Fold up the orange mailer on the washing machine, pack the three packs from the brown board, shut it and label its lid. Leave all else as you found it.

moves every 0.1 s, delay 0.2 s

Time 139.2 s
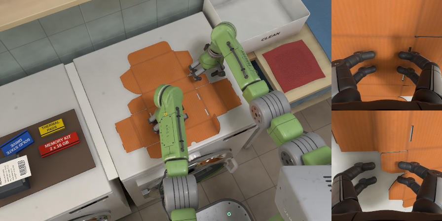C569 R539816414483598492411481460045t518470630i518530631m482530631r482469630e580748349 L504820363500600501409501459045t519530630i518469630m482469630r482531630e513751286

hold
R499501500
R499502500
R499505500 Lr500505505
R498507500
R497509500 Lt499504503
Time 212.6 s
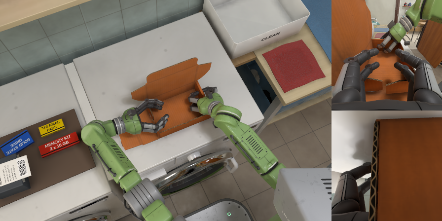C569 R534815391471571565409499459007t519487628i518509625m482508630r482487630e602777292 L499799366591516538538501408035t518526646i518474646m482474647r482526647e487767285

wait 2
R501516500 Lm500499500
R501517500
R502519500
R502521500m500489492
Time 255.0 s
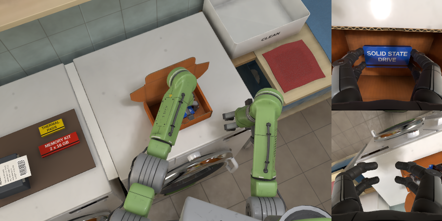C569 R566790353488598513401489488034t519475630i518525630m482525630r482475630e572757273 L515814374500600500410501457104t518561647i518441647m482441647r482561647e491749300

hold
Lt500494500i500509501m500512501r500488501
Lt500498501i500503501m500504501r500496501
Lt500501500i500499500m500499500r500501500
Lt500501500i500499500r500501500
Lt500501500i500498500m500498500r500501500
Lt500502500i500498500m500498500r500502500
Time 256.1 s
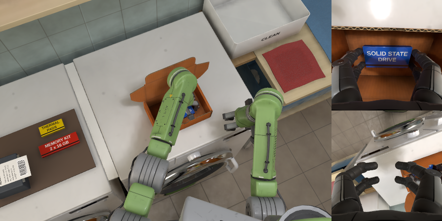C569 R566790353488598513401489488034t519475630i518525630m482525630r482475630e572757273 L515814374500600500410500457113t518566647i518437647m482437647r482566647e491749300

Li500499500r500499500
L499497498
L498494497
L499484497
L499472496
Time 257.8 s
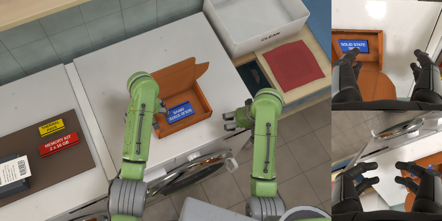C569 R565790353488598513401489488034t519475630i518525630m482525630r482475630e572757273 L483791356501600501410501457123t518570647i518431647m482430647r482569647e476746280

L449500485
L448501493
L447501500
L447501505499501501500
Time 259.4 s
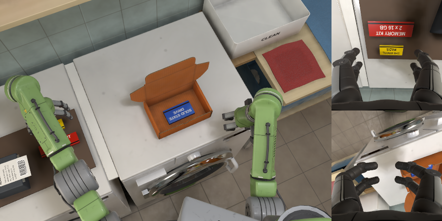C569 R565790353488598513401490488034t519475630i518525630m482525630r482475630e572757273 L398792355501600499409500459123t518570647i518431647m482430647r482569647e441744292

hold
hold
hold
hold
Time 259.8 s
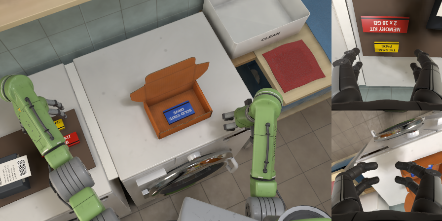C569 R565790353488598513401490488034t519475630i518525630m482525630r482475630e572757273 L395792356500600500409500459123t518570647i518431647m482430647r482569647e438743293

L501499499
hold
L502498499
hold
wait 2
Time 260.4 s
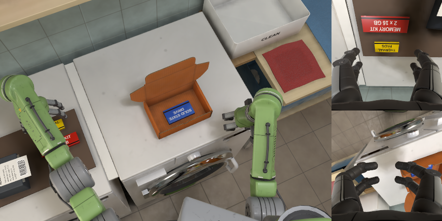C569 R565790353488598513401490488034t519475630i518525630m482525630r482475630e572757273 L395792356500600500409500459123t518570647i518431647m482430647r482569647e439743293

L500505499t500495500i500504500m500505500r500496500
L500513499
L501522499i500504500r500496500
L501529499500500500500t500498500i500503500m500503500r500497500
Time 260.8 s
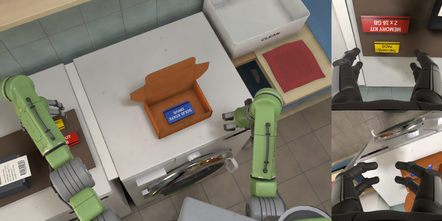C569 R565790353488598513401490488034t519475630i518525630m482525630r482475630e572757273 L395794356500600500409500459119t518568647i518433647m482433647r482567647e439743293

L501532499t500498500
L500529498t500501500i500502500m500503500r500498500
L500523498t500496501i500509502m500509502r500491502
L500518499t500501500i500500499m500501500r500500499
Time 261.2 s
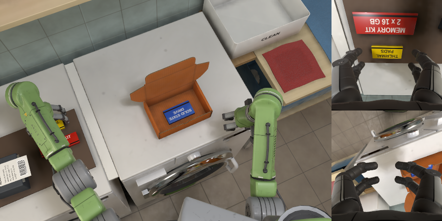C569 R565790353488598513401490488034t519475630i518525630m482525630r482475630e572757273 L395806356500600499409500459111t518564647i518436647m482437647r482563647e439749293

L501512499t500496500i500505501m500505501r500495501
L501507499t500500499i500496499m500496499r500504499
L501503499t500500499m500496499
hold
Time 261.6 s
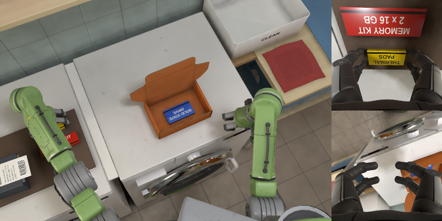C569 R565790353488598513401490488034t519475630i518525630m482525630r482475630e572757273 L394813356500600500409500459106t518562648i518440647m482441648r482560647e439752293

hold
hold
Lt500493500i500504500m500504500r500496500
hold
Lm500505500
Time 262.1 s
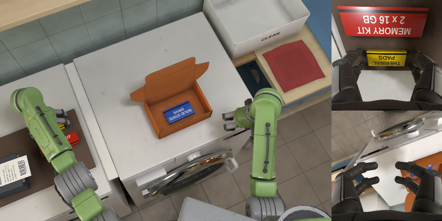C569 R565790353488598513401490488034t519475630i518525630m482525630r482475630e572757273 L394814356500600500409500459110t518563647i518437647m482437647r482563647e439753293

Li500504500m500505500r500496500
Li500504500m500505500r500496500
Li500504500m500505500
Lt500498500i500504500m500505500r500496500
Lt500497500i500504500m500505500r500496500
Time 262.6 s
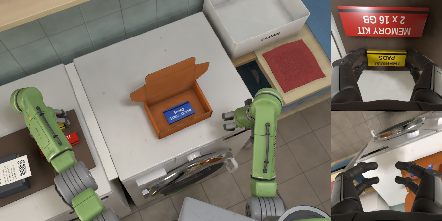C569 R565790353488598513401490488034t519475630i518525630m482525630r482475630e572757273 L394814356500600500409500459097t518556647i518443647m482444647r482557647e439753293

Lt500497500i500504500m500505500r500496500
Lt500497500i500504500m500505500r500496500
Lt500497500i500504500m500501500r500501500
Lt500497500i500504500m500499500r500501500
Lt500499500i500503500m500504500r500497500
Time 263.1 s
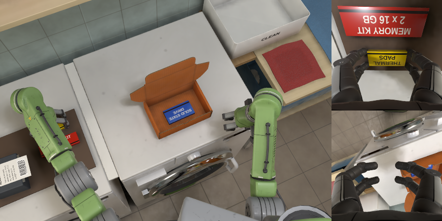C569 R565790353488598513401490488034t519475630i518525630m482525630r482475630e572757273 L394814356500600500409500459088t518553647i518449647m482449647r482553647e439753293

Lt500495500i500508500m500510500r500490500
Lt500491500i500514500m500516500r500485500
Lt500490500i500515500r500485500
L501498499
L501496499i500513500
L501490499
L502481499
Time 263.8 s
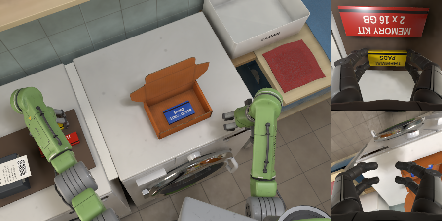C569 R565790353488598513401490488034t519475630i518525630m482525630r482475630e572757273 L395814356500600500409500459084t518552646i518451647m482452647r482552647e439753293

L506471498
L512463497
L520459496
L530462495
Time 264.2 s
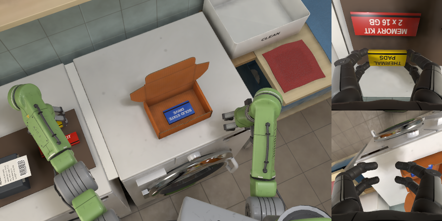C569 R565790353488598513401490488034t519475630i518525630m482525630r482475630e572757273 L396805355500600500409500459084t518551646i518451647m482452647r482552647e440750292

L540472493
L548483492
L552493491
L554497491
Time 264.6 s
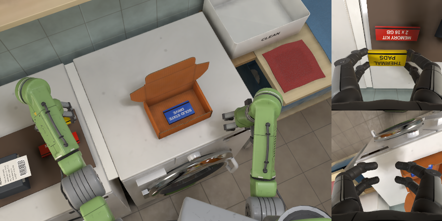C569 R565790353488598513401490488034t519475630i518525630m482525630r482475630e572757273 L409792354499600500409499459084t518551646i518451647m482452647r482552647e446746289

L555500491499499499500
L555500491
L556500490
L555500490
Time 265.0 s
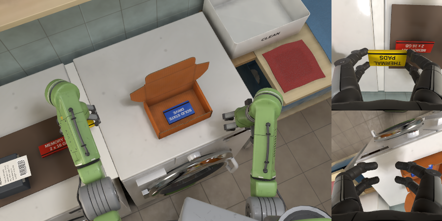C569 R565790353488598513401490488034t519475630i518525630m482525630r482475630e572757273 L431791350499600500409499458084t518551646i518451647m482452647r482552647e458747281

L555500492
L555500494500499499500
L554500500
L552501509
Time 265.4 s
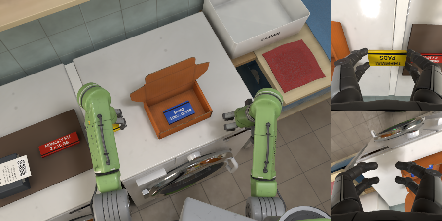C569 R565790353488598513401490488034t519475630i518525630m482525630r482475630e572757273 L454790347499600500409499458084t518551646i518451647m482452647r482552647e467746274

L551500517
L551501521
L550500522
L549500523
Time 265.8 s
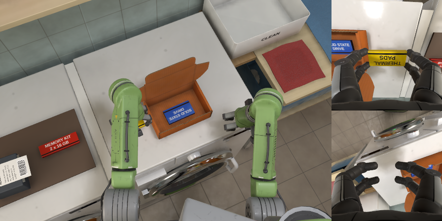C569 R565790353488598513401490488034t519475630i518525630m482525630r482475630e572757273 L475791352499600500409499458084t518551646i518451647m482452647r482552647e473745276

L549500523
L549500523
L545500522
L541500521
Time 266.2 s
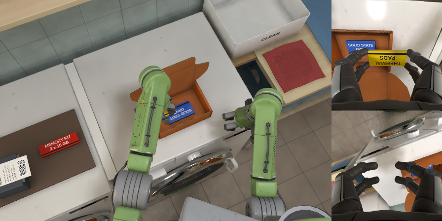C569 R566790353488598513401490488034t519475630i518525630m482525630r482475630e572757273 L496791362499600499410499457084t518551646i518451647m482452647r482552647e481741286

L533501518
L523501513
L513501507
hold
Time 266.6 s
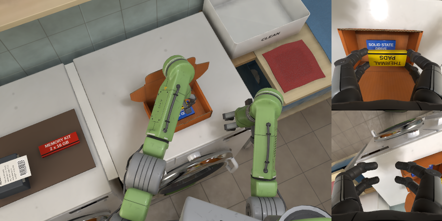C569 R566790353488598513401490488034t519475630i518525630m482525630r482475630e572757273 L512792371499600499409499458084t518551646i518451647m482452647r482552647e489737297

L500499499
hold
hold
hold
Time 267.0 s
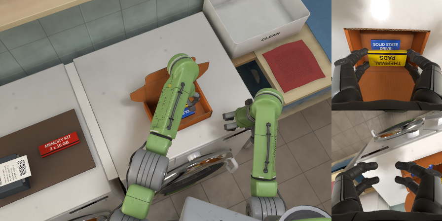C569 R566790353488598513401489488034t519475630i518525630m482525630r482475630e572757273 L514792372500600500409500457084t518551646i518451647m482452647r482552647e491737299

hold
L498499499
hold
L498499499
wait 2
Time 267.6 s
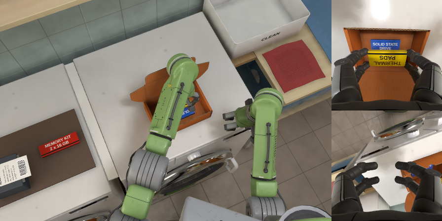C569 R566790353488598513401489488034t519475630i518525630m482525630r482475630e572757273 L514792372500600500409500458084t518551646i518451647m482452647r482552647e491737299

L500505499
L500512499
L500520499
L500526499
L500529499
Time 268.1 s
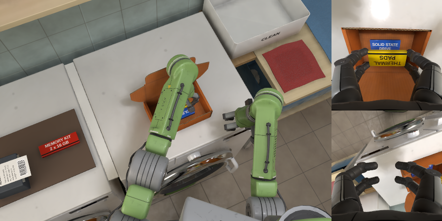C569 R566790353488598513401489488034t519475630i518525630m482525630r482475630e572757273 L514794373500600500409500458084t518551646i518451647m482452647r482552647e491738299

L501527499
L500522499
L500517498
L499511498
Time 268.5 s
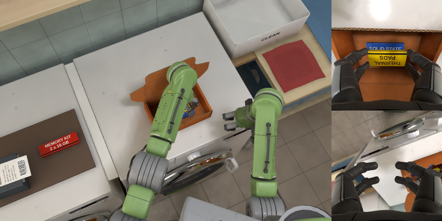C569 R566790353488598513401489488034t519475630i518525630m482525630r482475630e572757273 L514806373500600499409500458084t518551646i518451647m482452647r482552647e491743299

L500506499
L499502499
hold
L499499499
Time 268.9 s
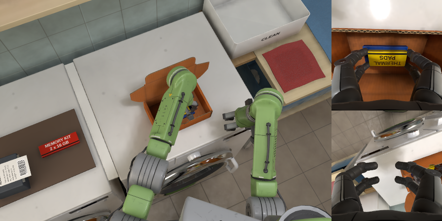C569 R566790353488598513401489488034t519475630i518525630m482525630r482475630e572757273 L514811373500600500409500457084t518551646i518451647m482452647r482552647e491746299

hold
Lt500493501i500509500m500510500r500489501
Lt500498500i500503500m500503500r500496500
Lt500501500i500499500m500499500r500501500
Lt500501500i500499500m500499500r500501500
Lt500502500i500498500m500498500r500502500
Lt500502500i500498500m500498500r500502500
Lt500505500i500494500m500493500r500506500
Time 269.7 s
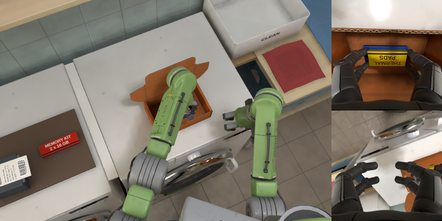C569 R566790353488598513401489488034t519475630i518525630m482525630r482475630e572757273 L514812373500600500409500458088t518553647i518449647m482450647r482554647e491746299

Lt500506500i500492500m500492500r500507500
Lm500493500r500504500
Lt500502500
hold
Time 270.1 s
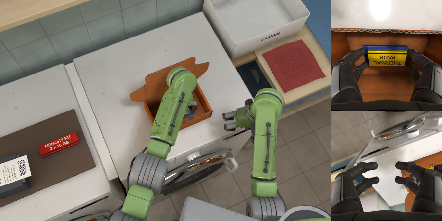C569 R566790353488598513401489488034t519475630i518525630m482525630r482475630e572757273 L514812373500600500409500458100t518559647i518443647m482443647r482560647e491746299

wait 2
L500496499
L500491498
L499480497
L498472496
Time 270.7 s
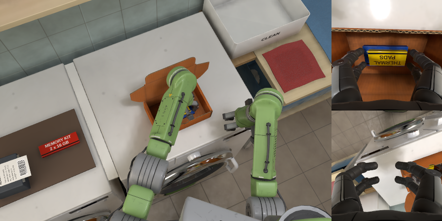C569 R566790353488598513401489488034t519475630i518525630m482525630r482475630e572757273 L514811373500600500409500458103t518560647i518441647m482441647r482560647e491746299

L493465493
L484465489
L472471484
L461479480
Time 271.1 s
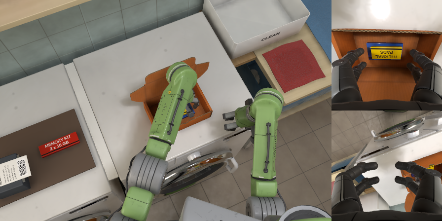C569 R566790353488598513401489488034t519475630i518525630m482525630r482475630e572757273 L513801371500600500409500458103t518560647i518441647m482441647r482560647e490742297

L454488477
L451494476e479507477
L450498476
L450499475
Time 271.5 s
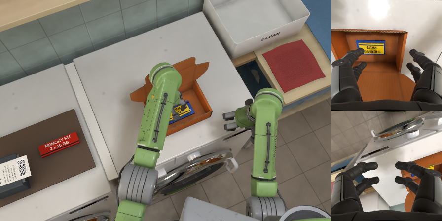C569 R566790353488598513401489488034t519475630i518525630m482525630r482475630e572757273 L499791364500600501409500458103t518560647i518441647m482441647r482560647e483740289

L450499475
L450500475
L451500477499497500500
L453500480499493500500
